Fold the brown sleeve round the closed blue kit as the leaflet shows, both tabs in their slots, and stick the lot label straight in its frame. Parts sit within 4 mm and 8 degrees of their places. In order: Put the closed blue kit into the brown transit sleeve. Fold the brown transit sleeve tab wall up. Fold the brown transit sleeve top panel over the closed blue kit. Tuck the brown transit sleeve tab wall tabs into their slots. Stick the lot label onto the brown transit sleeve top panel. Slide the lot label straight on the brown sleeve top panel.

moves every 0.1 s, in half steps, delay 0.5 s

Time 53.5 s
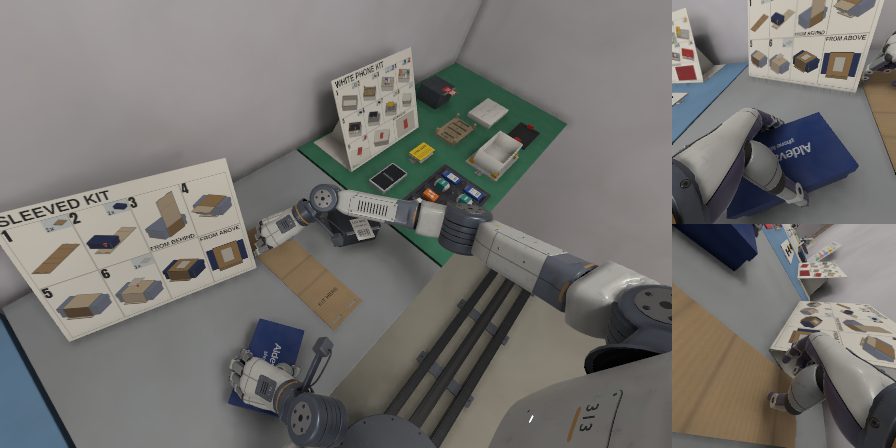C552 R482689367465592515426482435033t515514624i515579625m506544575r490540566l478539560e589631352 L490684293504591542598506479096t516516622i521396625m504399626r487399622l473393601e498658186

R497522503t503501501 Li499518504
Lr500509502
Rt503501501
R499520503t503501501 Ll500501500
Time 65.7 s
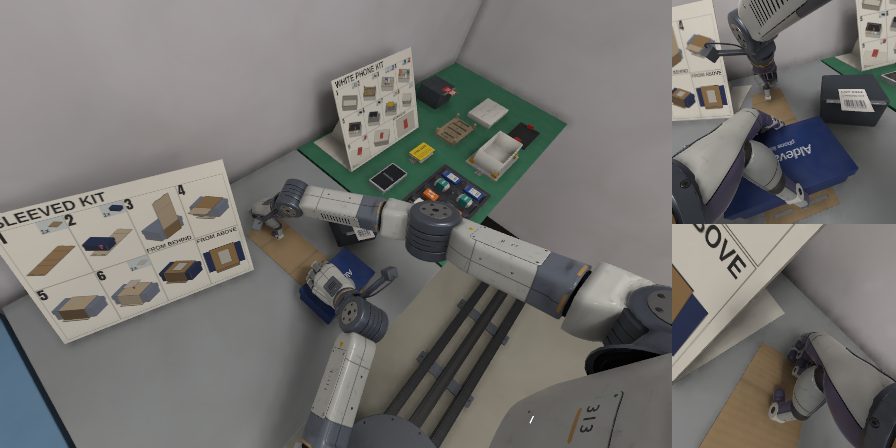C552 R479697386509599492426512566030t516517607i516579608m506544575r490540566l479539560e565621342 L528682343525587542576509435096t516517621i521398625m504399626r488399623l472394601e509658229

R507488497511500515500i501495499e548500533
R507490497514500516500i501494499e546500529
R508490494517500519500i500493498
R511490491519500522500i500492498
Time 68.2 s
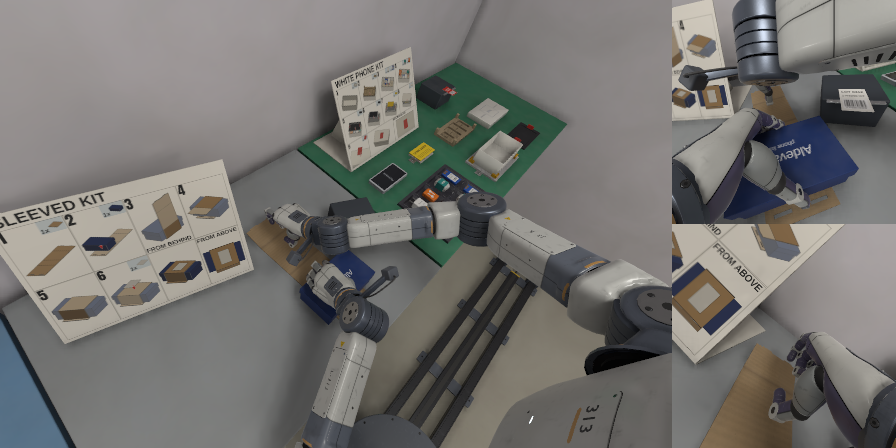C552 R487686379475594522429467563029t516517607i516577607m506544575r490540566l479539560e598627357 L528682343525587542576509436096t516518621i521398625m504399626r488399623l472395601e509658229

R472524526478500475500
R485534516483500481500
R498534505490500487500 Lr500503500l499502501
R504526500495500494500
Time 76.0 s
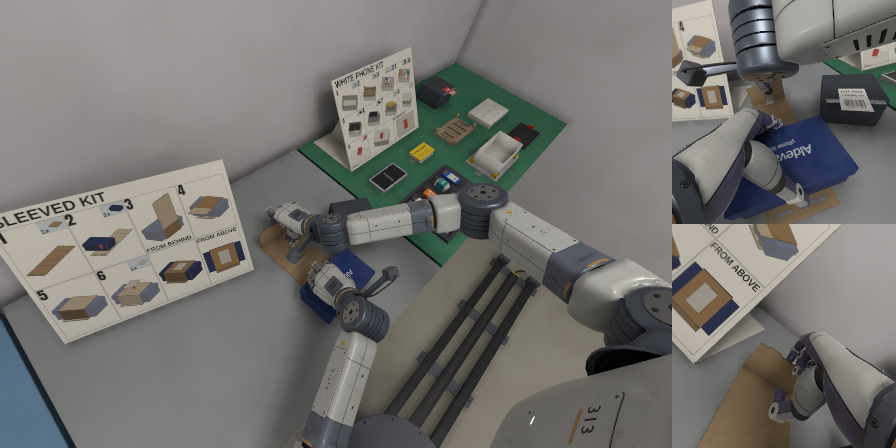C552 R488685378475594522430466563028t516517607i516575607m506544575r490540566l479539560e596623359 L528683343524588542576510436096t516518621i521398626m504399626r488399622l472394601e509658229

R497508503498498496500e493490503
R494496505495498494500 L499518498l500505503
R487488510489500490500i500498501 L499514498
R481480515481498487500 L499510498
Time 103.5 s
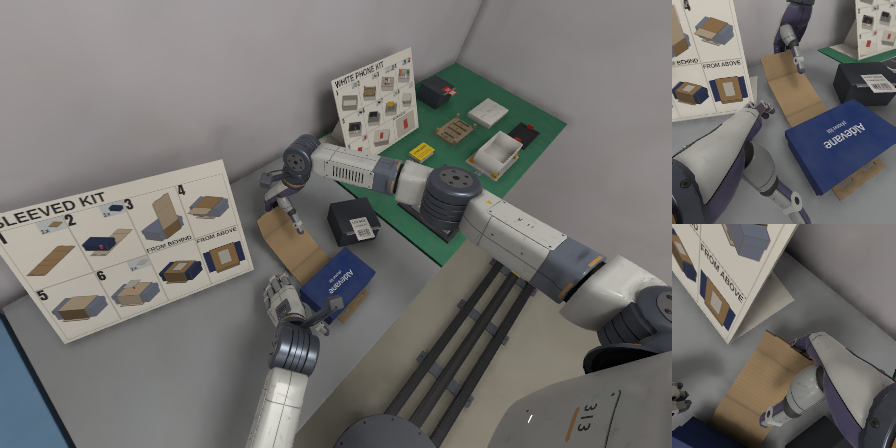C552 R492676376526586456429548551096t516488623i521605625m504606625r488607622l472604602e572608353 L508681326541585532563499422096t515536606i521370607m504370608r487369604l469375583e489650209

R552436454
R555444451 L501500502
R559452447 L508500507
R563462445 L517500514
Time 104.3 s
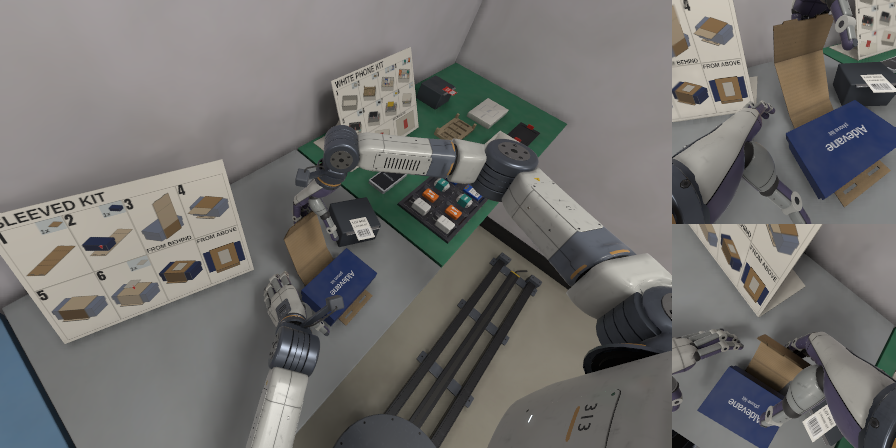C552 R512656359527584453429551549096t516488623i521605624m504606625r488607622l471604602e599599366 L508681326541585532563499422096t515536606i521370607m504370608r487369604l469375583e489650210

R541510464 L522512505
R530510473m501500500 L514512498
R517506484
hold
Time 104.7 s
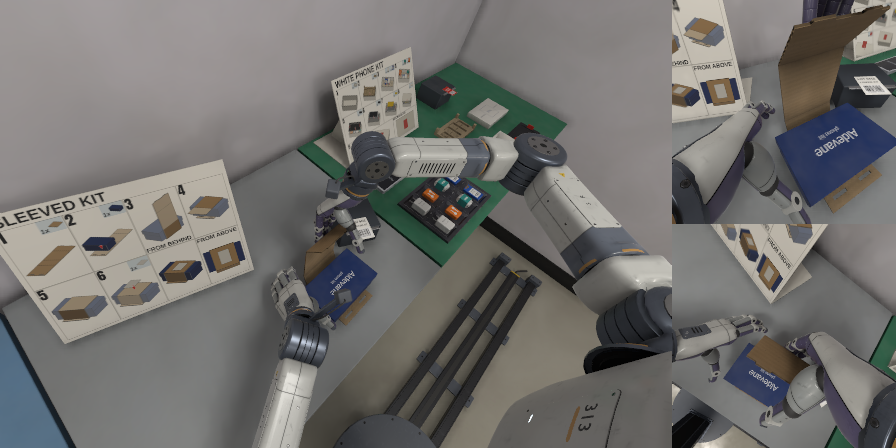C552 R525650348527584453429551549096t516488623i521605624m504607625r488607622l471604602e612596369 L513681330541585532562499422096t515536606i521370607m504370608r487369604l469375583e492651214

Rm500499501
L500500500t500496504i500506505m500505505r500506505l502505506
Rm500498501 Lt500488510i500512510m500511510r500512510l503510511
Li500511509m500511509r500512509
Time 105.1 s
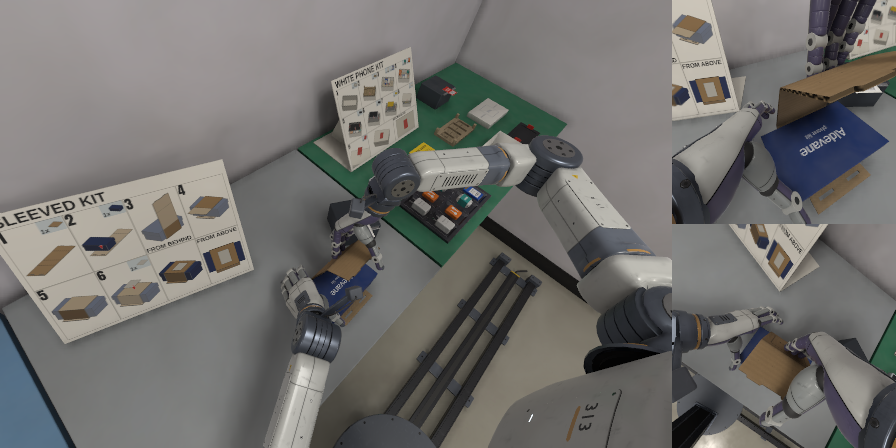C552 R534651340527584452429551549096t516488623i521605624m504607625r488607622l471604602e620597369 L518683332541585532563499422096t515536606i521370607m504370608r487369604l469375583e495653216

Lt500494506i500511509m500512509r500512509l501510509
R500502500 Lt500503497i500507505m500506504r500505504l500505504
Lt500501498i500499499m500498498
Rm500498500 Lt500498499i500498497m500496496
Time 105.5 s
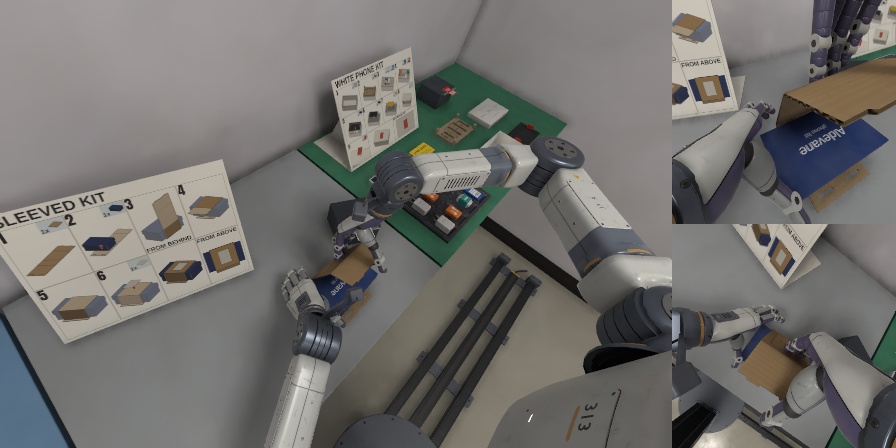C552 R535651339528583452429551549096t516488623i521605624m504607625r488607622l471604602e620597369 L518684332541585532563499422096t515536606i521371607m504370608r487370605l469375583e495654216

hold
Lt499494505i500503501m500503502r500503502l500503502
hold
Lt499495503l500502502
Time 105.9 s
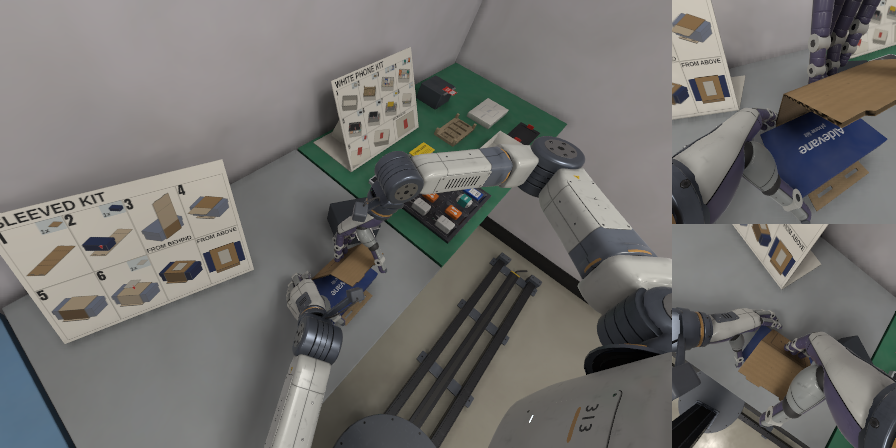C552 R535651339528583452429551549096t516488623i521605625m504607626r488607622l471604602e620597369 L518684331541585532562499422096t515529614i521384619m504384620r487385617l472387596e495654216

Lt499495502i500502502m500502502r500503501l500502502
Rm501499500 Lt500495502i500503502m500503502r500503501
Lt500495502i500504502m500504501r500503501l500503502
Lt500494503i500505503m500504502r500503502l500503502
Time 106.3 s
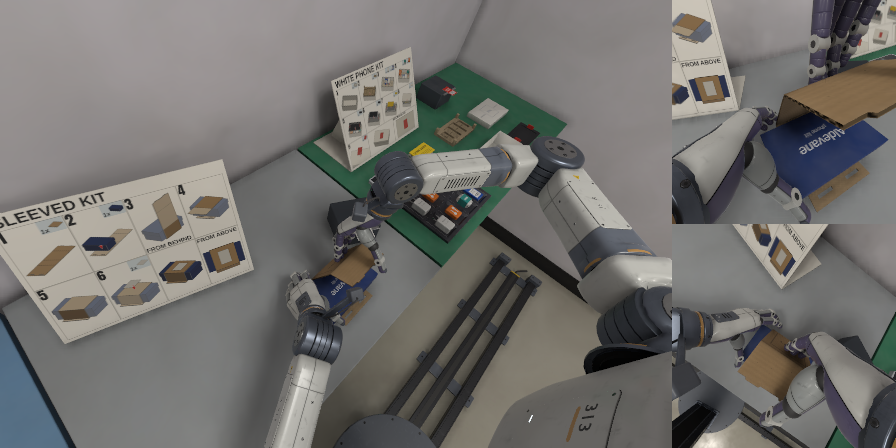C552 R535651339528583452429551549096t516488623i521605625m504606625r488607622l471604602e620597369 L518684331541585532563499422096t516530611i521384617m504382617r487385617l472388597e495654216

Lt500493503i500505503m500504502r500503502l500503502
Lt500493503i500505502m500504502r500503501
Rm500499500 Lt500492503i500507503m500504502r500504500l500503502
Li500507503
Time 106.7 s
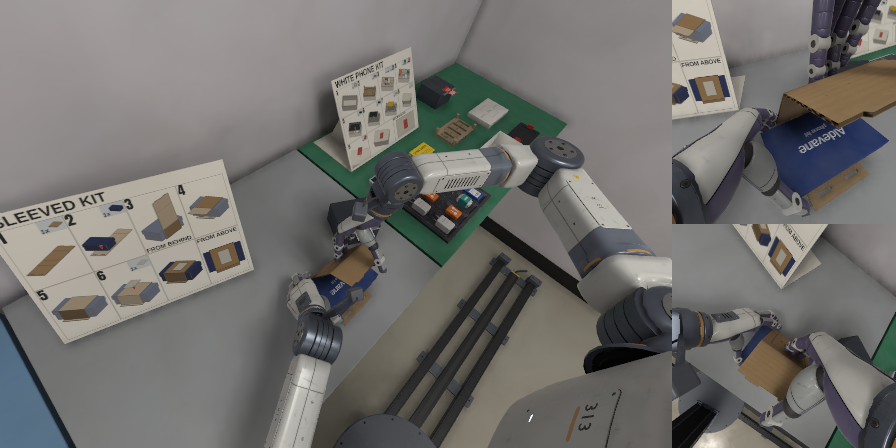C552 R535651339528583452429551549096t516488623i521605625m504606625r488607622l471604602e620597369 L518684331541585532563499422096t515523617i521388620m504386621r488390620l472392600e495654216

Lm500502501
Lt500496501i499509503
Lt500500501i500500499m500496499r500494498l499494496
Li500499499m500496499
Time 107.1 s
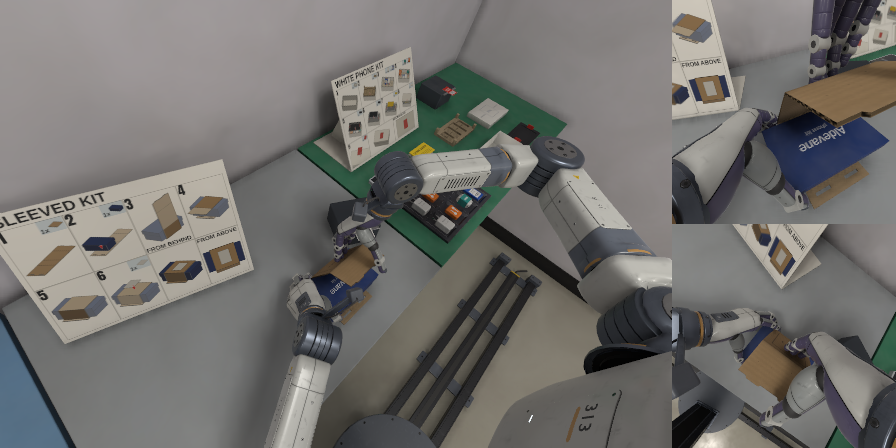C552 R535651339528583452429551549096t516488623i521605625m504606625r488607622l471604602e620597369 L518684331541585532562499422096t515518619i521391622m504391623r488393622l472395602e495654216

Lr500495499l500496497
Ll500499499
hold
Lt499497501i500501501l500499499
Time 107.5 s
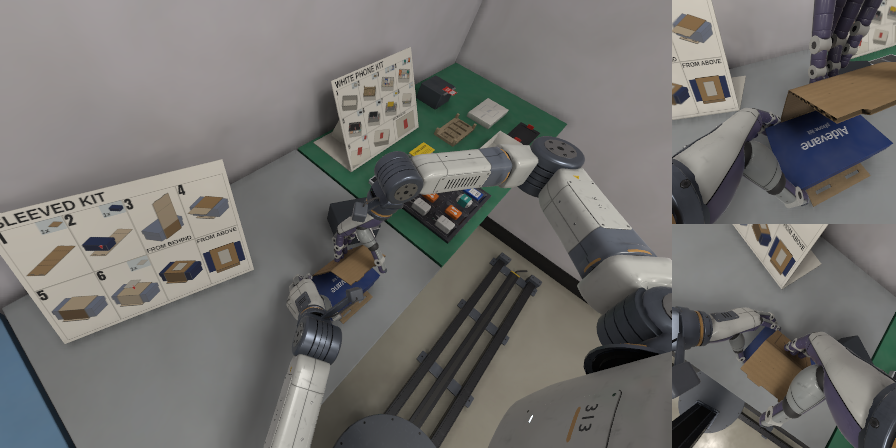C552 R535651339528583452429551549096t516488623i521605625m504606625r488607622l471604602e620597369 L518683331541585532563499422096t515514621i521392623m504395625r488396621l472398603e495653216

Ri501502499m499500500 Lt499496501l500499499
Li500502501
Lt499495501l499497498
Ri500504499 Ll499496498
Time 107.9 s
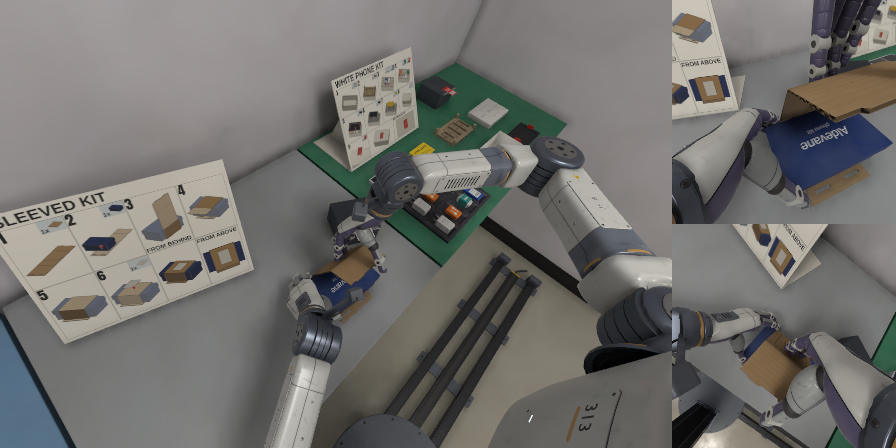C552 R535651339528583452429551549096t516488623i521605625m504606625r488607622l471604602e620597369 L518684331541585532563499422096t515517621i521390622m504391624r488390620l473395602e495654216

Rm501501500
Li500503501
R502502499i500499500 Ll499497498
Ll499497498
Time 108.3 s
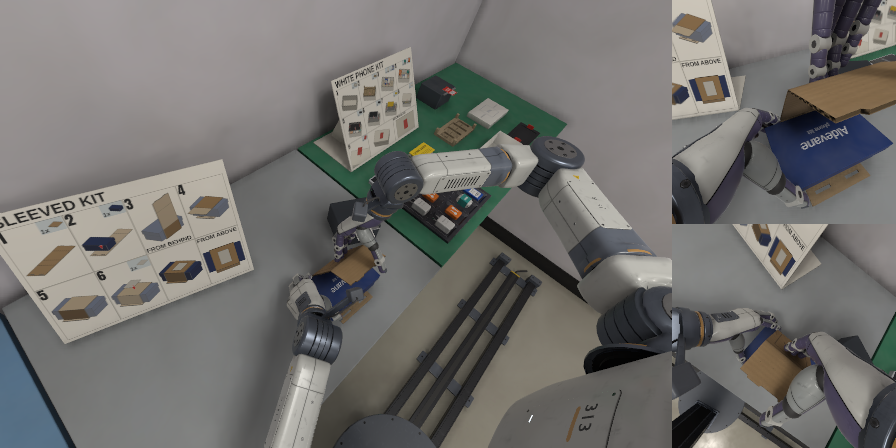C552 R535651339528583452429551549096t516488623i521604625m504606625r488607622l471604602e620597369 L518684331541585532563499422096t515516621i521390622m504391624r488390620l474399604e495654216

R500502500 Li500503501l499497498
Rm500499501 Lt500499501
Li501504501l499497498
hold
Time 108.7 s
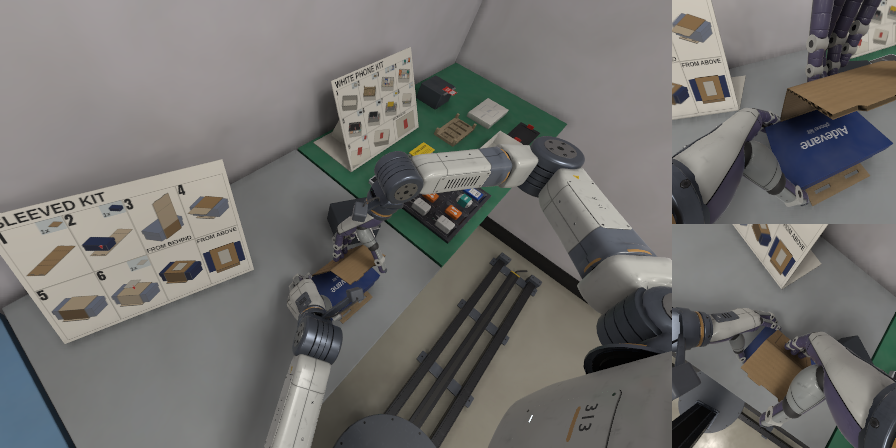C552 R535651339528583452429551549096t516488623i521607624m504607625r488607622l471604602e620597369 L518684331541585532563499422096t515514621i521390622m504391624r488390620l473395602e495654216

hold
Lt499495501i500503501
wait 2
Lt499496501
hold
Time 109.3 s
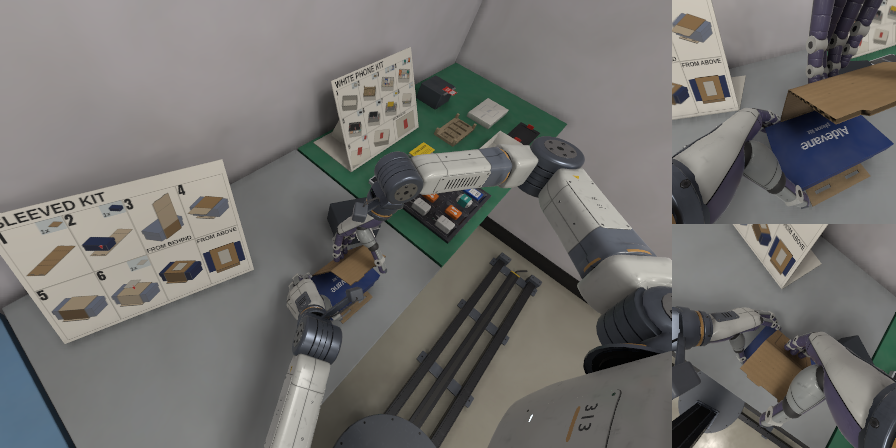C552 R535652339528583452429551549096t516488623i521606624m504606626r488607622l471604602e621597369 L518684331541585532563499422096t515517621i522391622m504391624r488390620l472392600e495654216

Rm499499499
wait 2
Lt499498501
Li499503502
Rm500499501
hold
Rm501499501 Li500502501
Li500501500
hold
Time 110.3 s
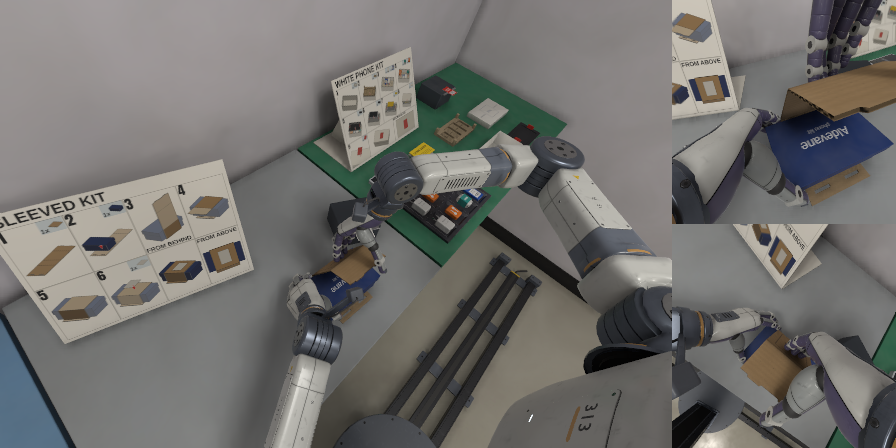C552 R535652339528583452429551549096t516488623i521606624m503606625r488607622l471604602e621597369 L518684331541585532563499422096t515516621i521391622m504391624r488390620l472392600e495654216

Lt500495501
Li500502500
Li500502500
Lt500495501i500502499
hold
Li500500498
Li500502500
Lt499499501i500505501
hold
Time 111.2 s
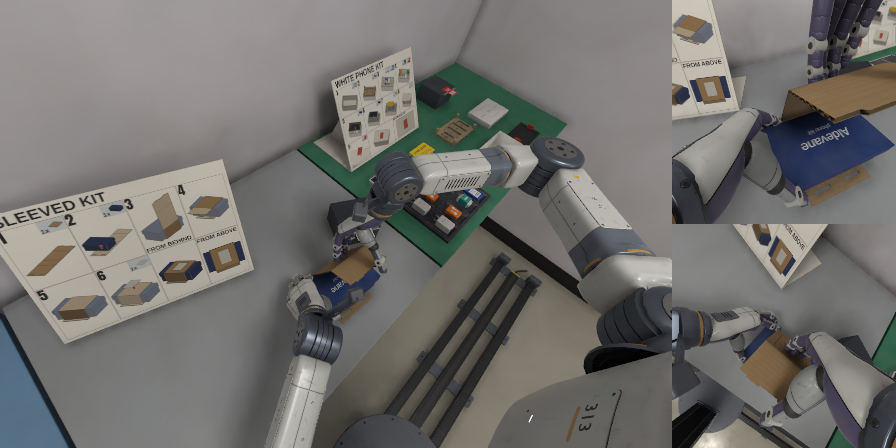C552 R535652339528583452429551549096t516488623i521606624m504606626r488607622l471604602e621597369 L518683331541585532563500422096t515515621i521390623m504391624r488390620l472392600e495654216

Lt499499501
Li500503502
Lt500497501i500494497r500503501l500503502
Rm500500499 Lt500493502i500495498m500502500
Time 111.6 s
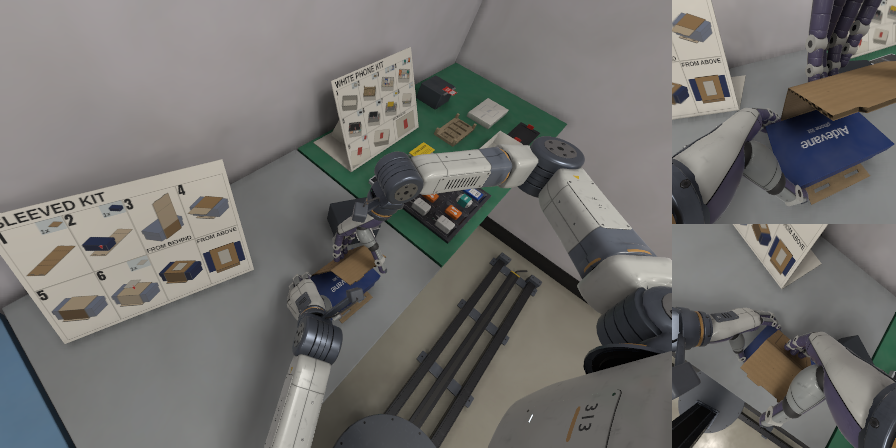C552 R535652339528583452429551549096t516488623i521606624m504606626r488607622l471604602e621597369 L518684331541585532563499422096t515512622i521390621m504391624r488390620l472392600e495654216

Lt500489503i500498499m500503501
Lt500489503i500501501
Ri500499501 Li500502501
Ri500498501m500499501 Lt500491502m500504501r500501501
Ri500499501 Lt500492502r500501500
Lt500493502r500502501
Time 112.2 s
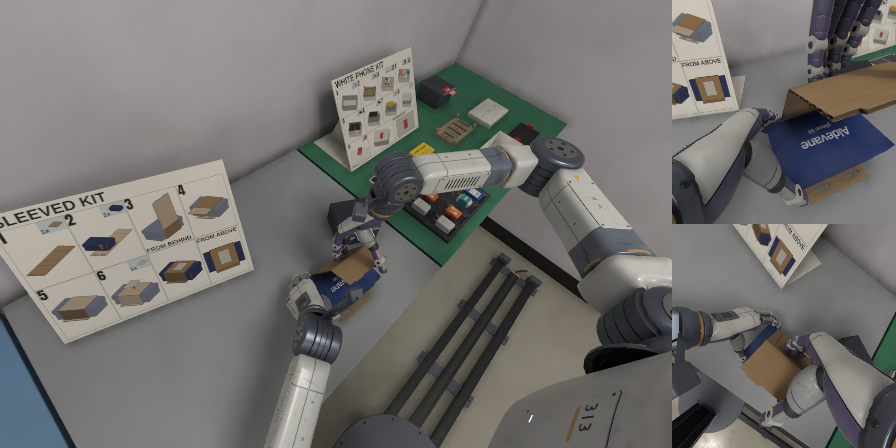C552 R535652339528583452429551549096t516488623i521606624m504606625r488607622l471604602e621597369 L518684331541585532563499422096t515515622i521390620m504391624r488392621l472394601e495654216

hold
Lt500494501r500501500
Lm500503500r500502500
Lt500495501i500499500r500501500
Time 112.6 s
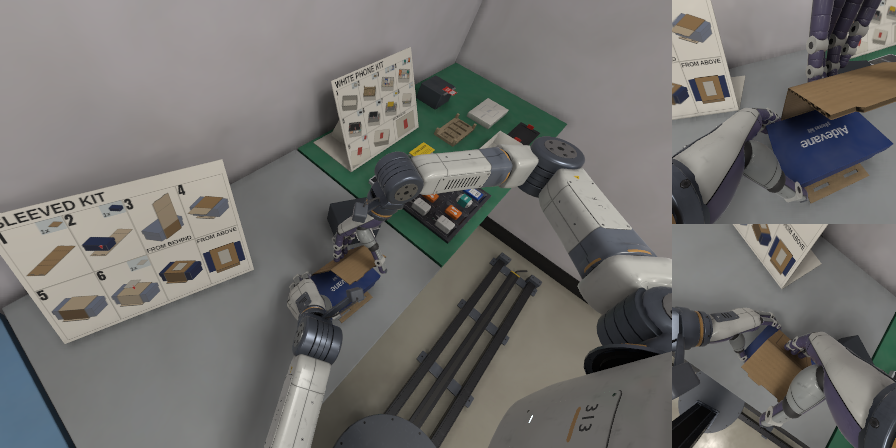C552 R535652339528583452429551549096t516488623i521606624m504607625r488607622l471604602e621597369 L518684331541585532562499422096t515511623i521389620m504391624r488392621l472395602e495654216

R500500500i500502499 Lt500496501m500501500
Lt500499500i500498499
Lt499500500
Lt499501500i500498499m500501500
Ri500503499 Lt499498501i500499500m500502500
Ri500504499 Lt500492502i500502501
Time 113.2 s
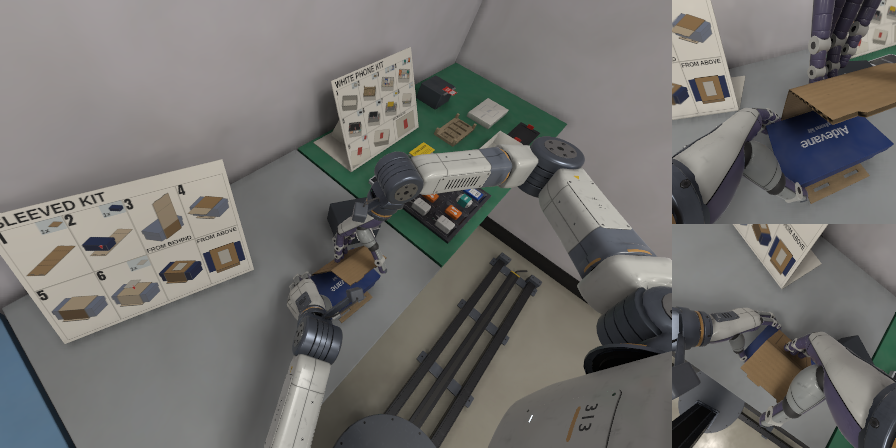C552 R535652339528583452429551549096t516488623i521604625m504606625r488607622l471604602e621597369 L518684331541585532562499422096t515511623i521389620m504392624r487393621l472395602e495654216

Lt500489503i500504502m500503501
Ri500501500 Li500503501
Ri500499500 Lt499493502r500501501
Lr500502501
Lt499494502
